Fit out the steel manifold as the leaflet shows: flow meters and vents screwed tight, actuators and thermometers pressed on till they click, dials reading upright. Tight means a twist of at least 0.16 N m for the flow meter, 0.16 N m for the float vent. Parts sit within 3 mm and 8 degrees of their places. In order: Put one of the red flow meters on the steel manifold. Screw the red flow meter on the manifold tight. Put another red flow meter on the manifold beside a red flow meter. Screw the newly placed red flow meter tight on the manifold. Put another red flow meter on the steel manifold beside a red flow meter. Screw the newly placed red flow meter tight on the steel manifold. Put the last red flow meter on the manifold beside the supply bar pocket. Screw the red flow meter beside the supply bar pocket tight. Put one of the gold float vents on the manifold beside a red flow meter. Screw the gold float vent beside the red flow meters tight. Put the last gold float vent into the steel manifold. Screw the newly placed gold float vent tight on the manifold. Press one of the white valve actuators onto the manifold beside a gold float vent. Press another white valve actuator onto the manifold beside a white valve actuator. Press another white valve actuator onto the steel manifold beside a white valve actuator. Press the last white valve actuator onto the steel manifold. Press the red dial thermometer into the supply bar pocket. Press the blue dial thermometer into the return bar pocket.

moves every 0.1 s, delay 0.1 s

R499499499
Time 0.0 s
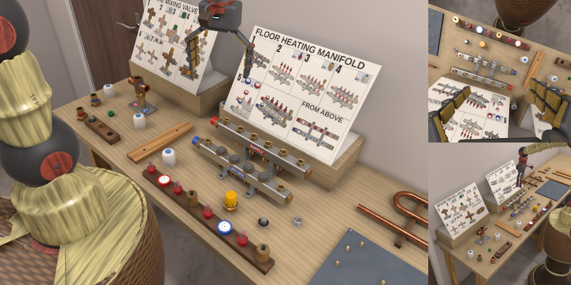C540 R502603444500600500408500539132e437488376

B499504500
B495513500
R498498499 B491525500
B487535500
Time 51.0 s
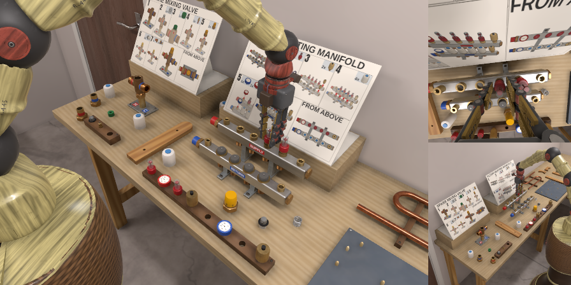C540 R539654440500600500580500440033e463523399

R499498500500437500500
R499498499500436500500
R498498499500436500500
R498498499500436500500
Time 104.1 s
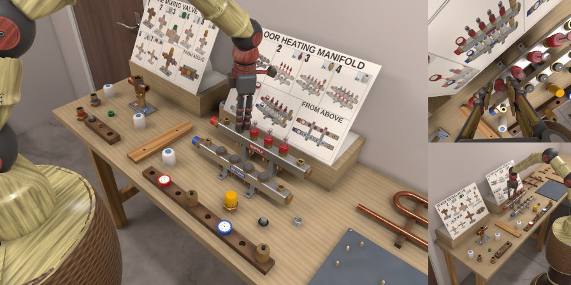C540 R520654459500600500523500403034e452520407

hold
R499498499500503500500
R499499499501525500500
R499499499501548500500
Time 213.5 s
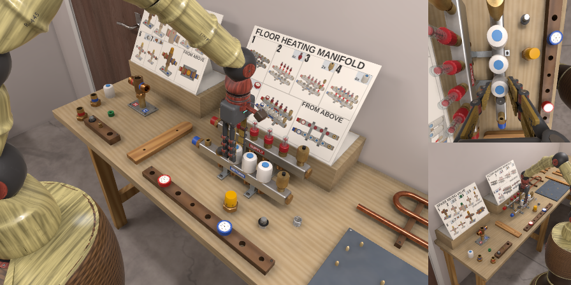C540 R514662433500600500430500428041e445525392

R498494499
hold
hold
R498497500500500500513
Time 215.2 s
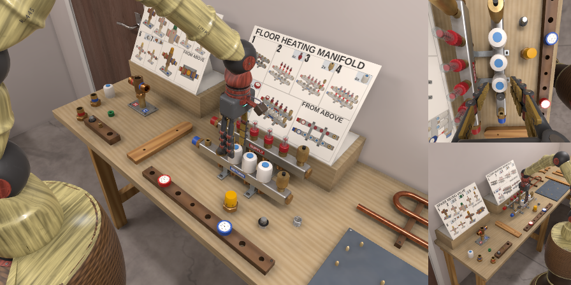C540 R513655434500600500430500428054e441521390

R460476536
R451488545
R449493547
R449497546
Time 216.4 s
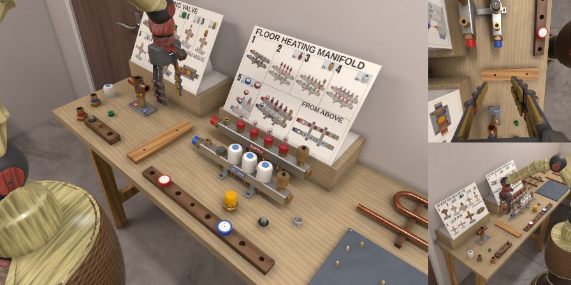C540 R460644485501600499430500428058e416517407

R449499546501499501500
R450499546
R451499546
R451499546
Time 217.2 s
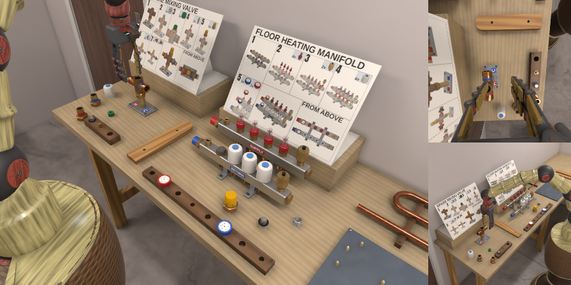C540 R417644525501600499431500428058e401530433

R451501546
R451507545501500501500
R453515543
R459530538
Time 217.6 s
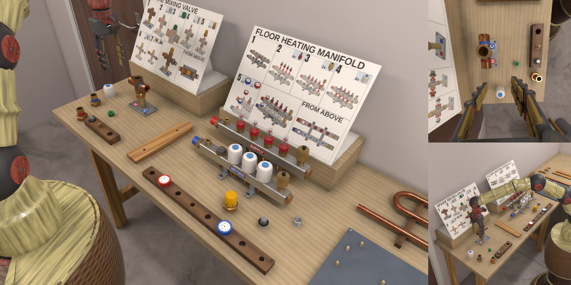C540 R400645542501600499431500428058e395538443

R467541531
R479545519
R489538509
R497526502
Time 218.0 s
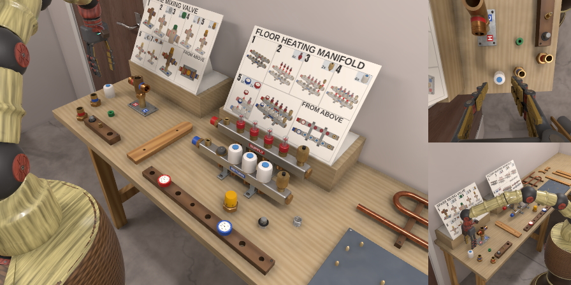C540 R385660556501600498431499428058e388555456

R500515499
R501506499
hold
hold
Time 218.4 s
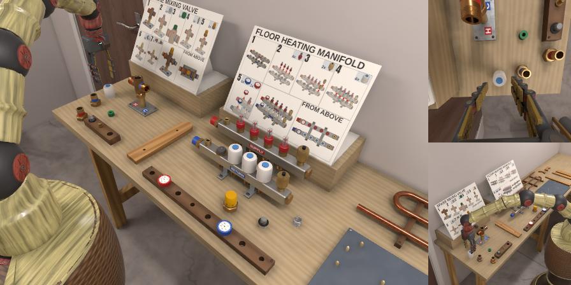C540 R385668556500600499431500428058e388559458

R500499498
hold
hold
hold
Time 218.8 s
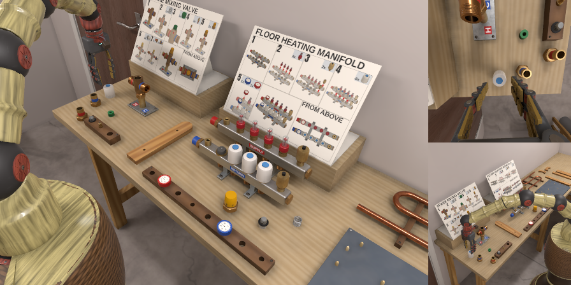C540 R384668556500600500431500428058e388559458

R502497497
hold
hold
hold
hold
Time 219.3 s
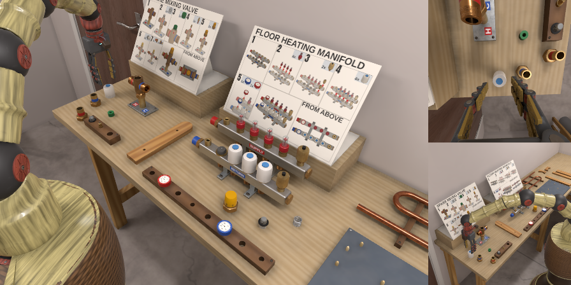C540 R385668556500600500431500428058e388558458

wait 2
R502506498
R502515498
R502525498
R501525500
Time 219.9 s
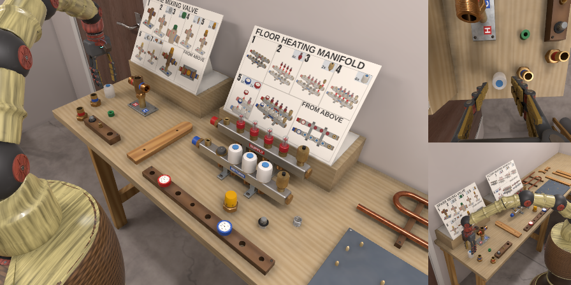C540 R385672556500600500431500428058e388560458

R500520498
R500511498501500500460
R500504498501500500460
R501501498500500500460
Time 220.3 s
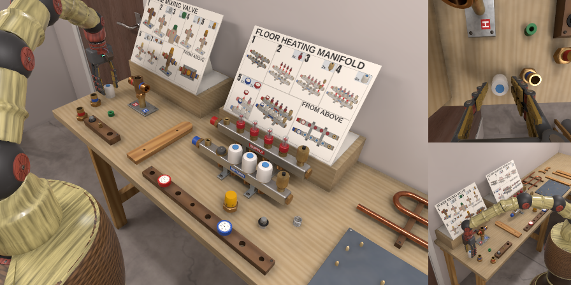C540 R385680556500600500431500428058e388564460

hold
hold
R500498498500500500460
R500498498501500500460
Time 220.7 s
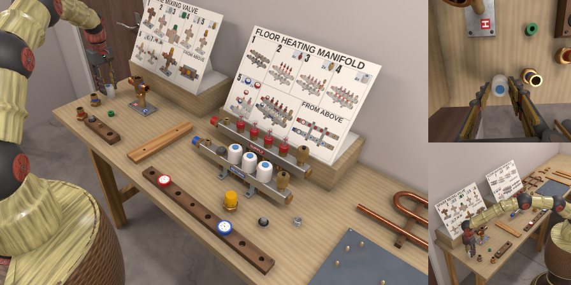C540 R385681556500600500431500428042e388565461

R500498498501500500490
R501498498500500500490
R501498499500500500490
hold
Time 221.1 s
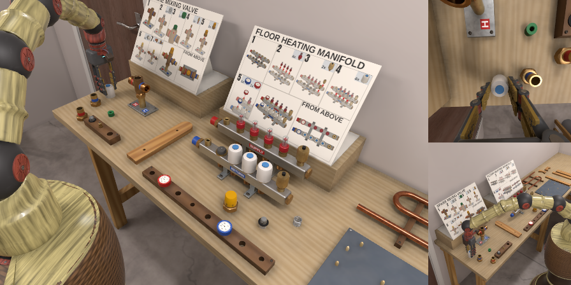C540 R385681556500600500431500428041e388565460

hold
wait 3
R500489498
R501477497
R502457497
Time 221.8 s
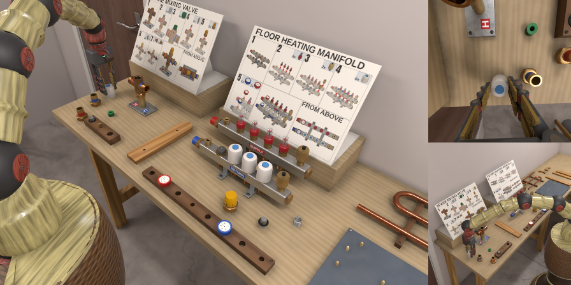C540 R385680556500600500431500428041e388564460

R505443494
R509433490
R515433485
R523437478
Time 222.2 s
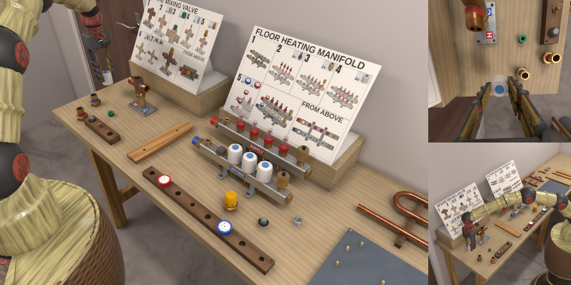C540 R387661554500600501431501428041e389552454

R532446470
R540460461
R547474455
R550487452
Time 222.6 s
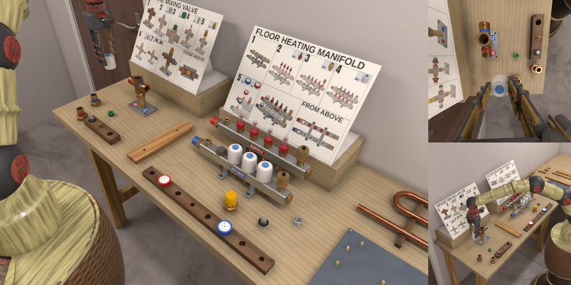C540 R398639544500600501431501428041e394536442

R551494451
R551498451
R551499451
R551498451
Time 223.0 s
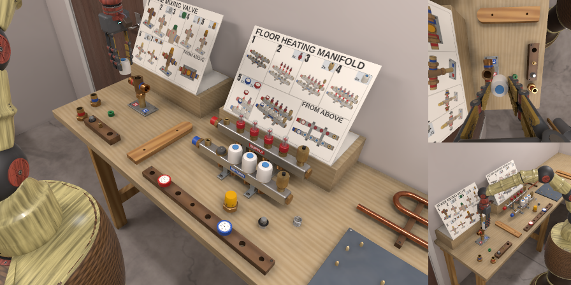C540 R418636525500600501431501428041e402525427

R551498451
R552498451
R552499451
R552498451
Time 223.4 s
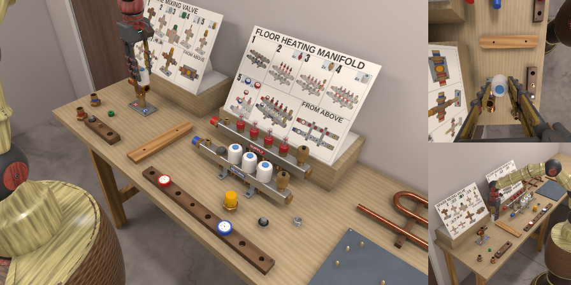C540 R441636503500600501431500428041e411517412

R551499450
R551498451
R552498451
R552499451
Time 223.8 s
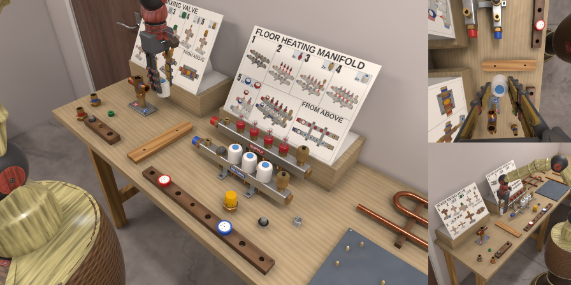C540 R458636486499600501431500428041e415515404

R552500451
R551502451
R550505452
R548515454
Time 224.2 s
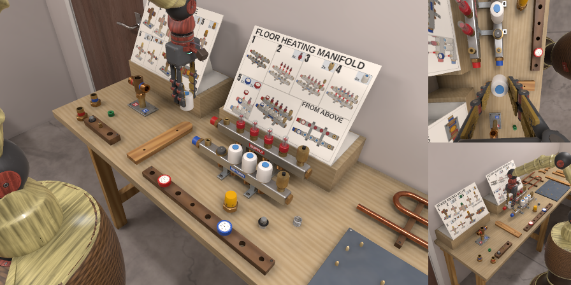C540 R479637466499600501431500428041e421513396

R544524458
R532532469
R519533481
R507526491
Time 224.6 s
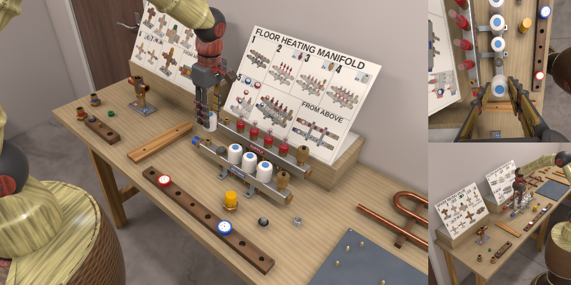C540 R496646450499600501431500428041e430517393

R501515497
R499506499
hold
hold
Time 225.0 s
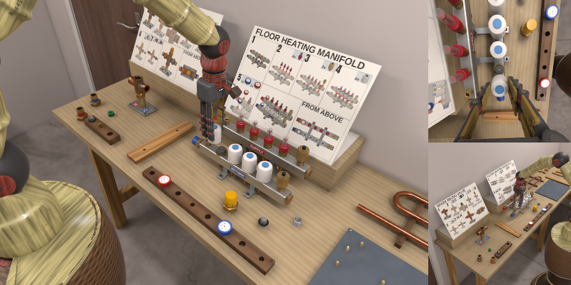C540 R498654448500600500431500428041e434519395

hold
hold
hold
hold
R497498501
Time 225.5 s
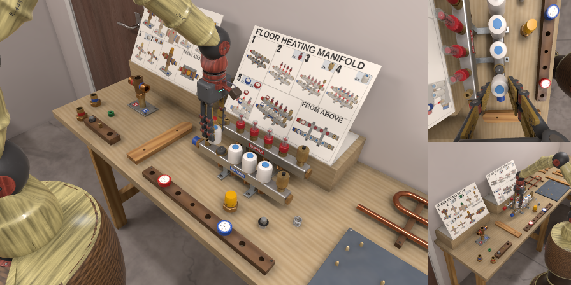C540 R498654448500600500431500428041e434520395

hold
hold
hold
R502498496
R506499492
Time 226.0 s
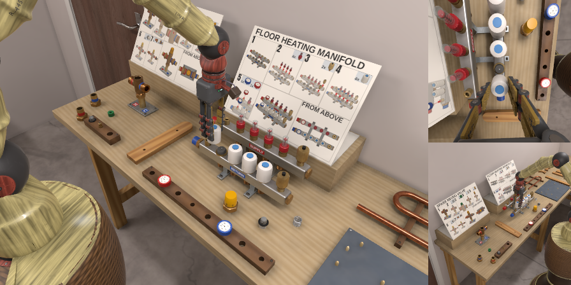C540 R498654448500600500431500428041e434520395

R510500489
R511501487
R509501490
R506502493
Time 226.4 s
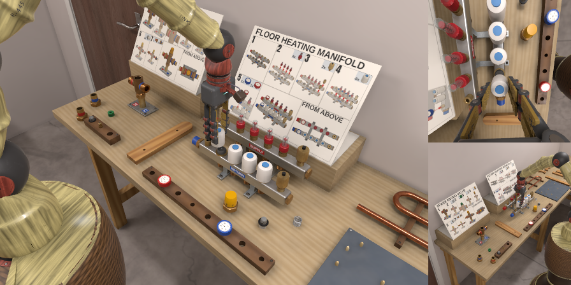C540 R501655445500600500431500428041e436520394

R502503497
R499504499
R498505500
R498506499
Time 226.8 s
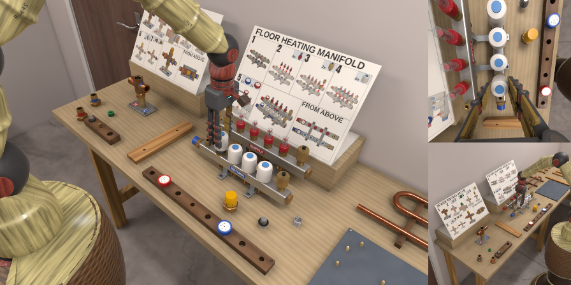C540 R503657443500600500431500428041e437521394

R499506499
R499506499
R498509500
R498512501
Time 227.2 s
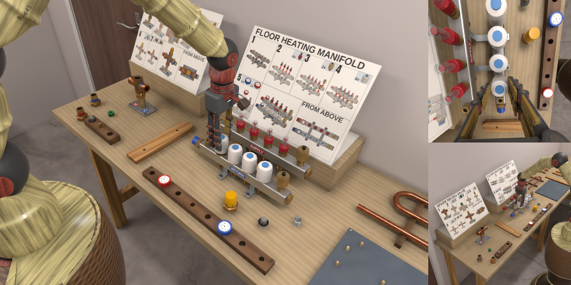C540 R504660443500600500431500428041e438522395

R498511501
R497513501
R497514501
R497513501
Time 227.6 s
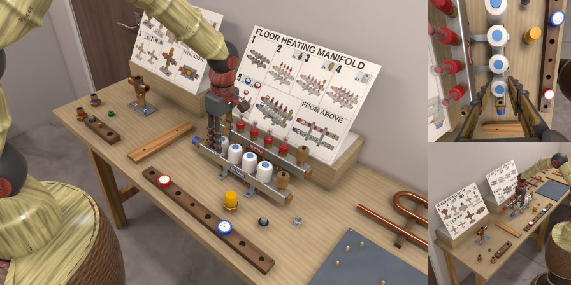C540 R504661442500600500431500428041e440523396

R497507501
R497500501
R497497501
R497494501
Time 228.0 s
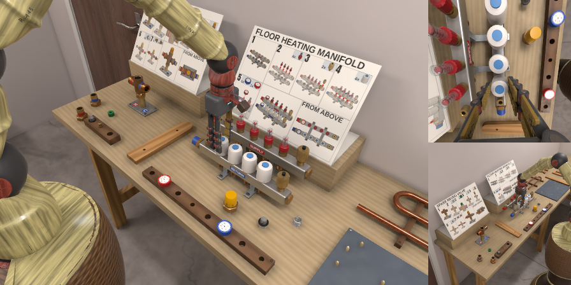C540 R504661442500600500431500428041e439523396

hold
hold
R497497501500500501513
R497499501
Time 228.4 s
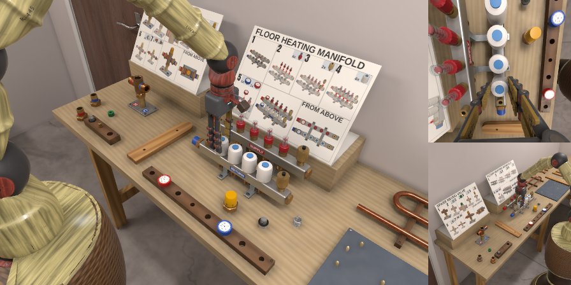C540 R504661442500600500431500428041e439523395

R497500501
hold
hold
hold
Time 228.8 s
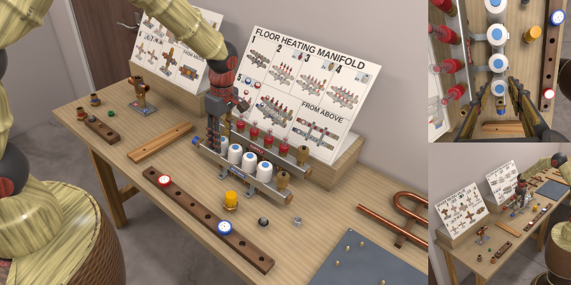C540 R503662443500600499431499428050e439523396

hold
hold
hold
hold
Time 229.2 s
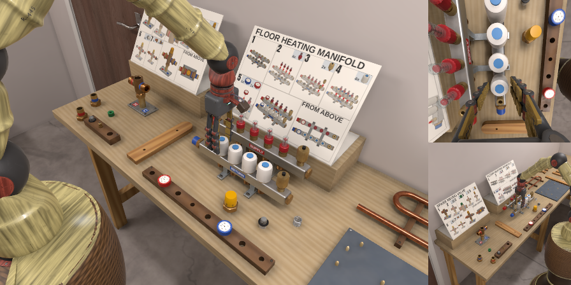C540 R503662443499600500431499428054e439523396

R499488500
R499477499
R498461499
R493455496
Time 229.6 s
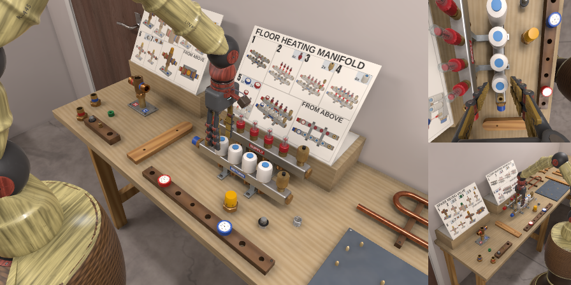C540 R503656443500600500431499428054e438521395

R478463490
R459480481500500500500
R444494474
R437500470
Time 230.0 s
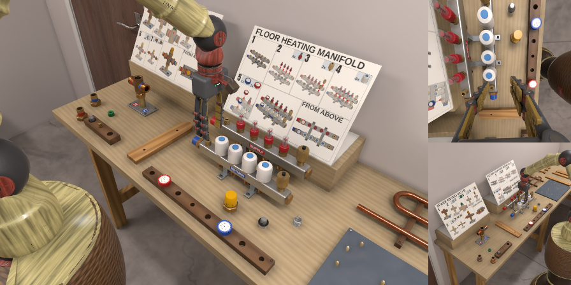C540 R490644437500600500431501428054e422512385

R436511469
R440522472
R450539476
R462550482
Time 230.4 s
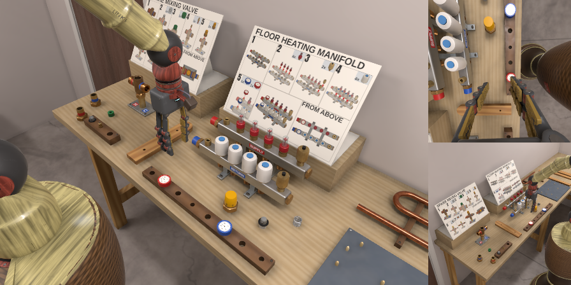C540 R468650427501600500431501428054e411509378

R477552488
R488545494
R496530497
R498517498
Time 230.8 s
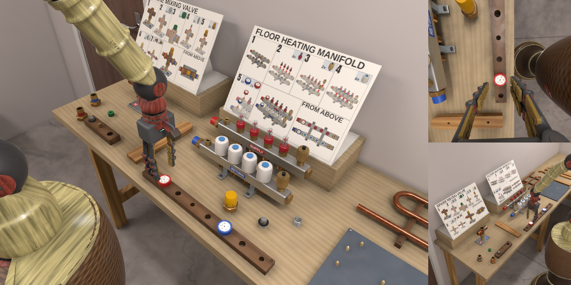C540 R459671423500600499431499428054e415513383

R499505498
R499501498
hold
hold
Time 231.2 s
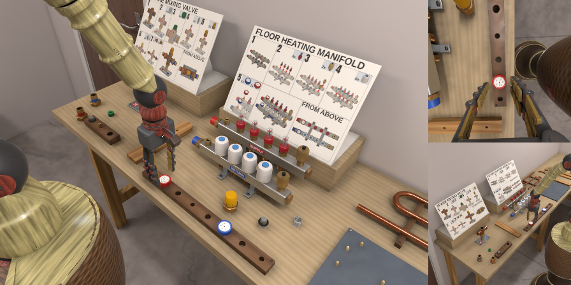C540 R459673422500600500431500428054e418515385

hold
hold
hold
R500499499
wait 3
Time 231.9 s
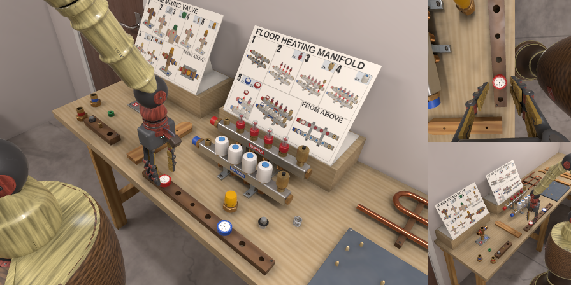C540 R459674422500600500431500428054e418516385

R500507499
R500515499
R500518499
R500512499500500500460
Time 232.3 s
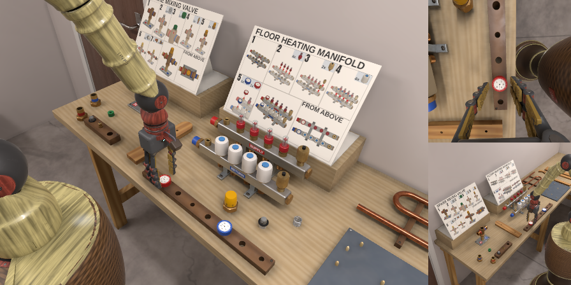C540 R460678422500600500431500428054e420517387

R500506499501500500460
R500501499501500499460
hold
R499499499500500500460
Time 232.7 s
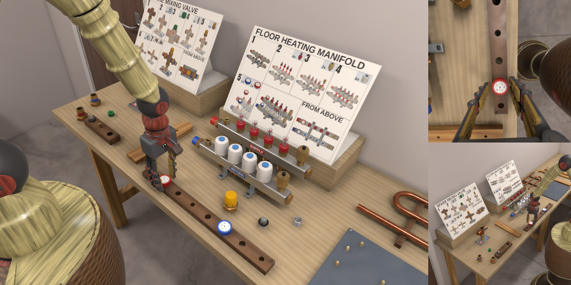C540 R460681422500600500431500428042e422519389

R499499499500500500460
R499499499500500500490
R499499499500500500490
R500499499500500500490
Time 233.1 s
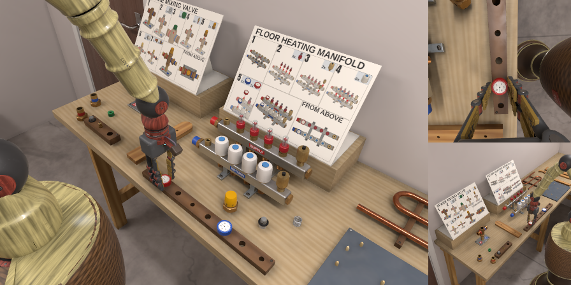C540 R460681422500600500431500428039e422519389

hold
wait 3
R499491499
R499480499
R500463501
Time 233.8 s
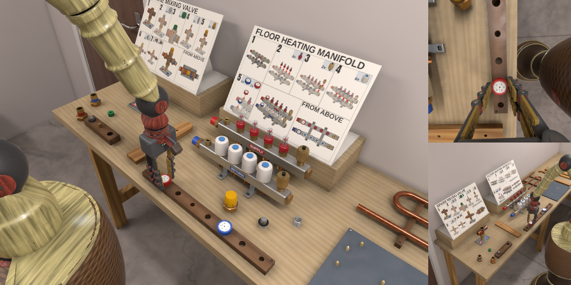C540 R460679422500600500431500428039e422519388

R503450503
R511444512
R519446522
R529455534499500501500
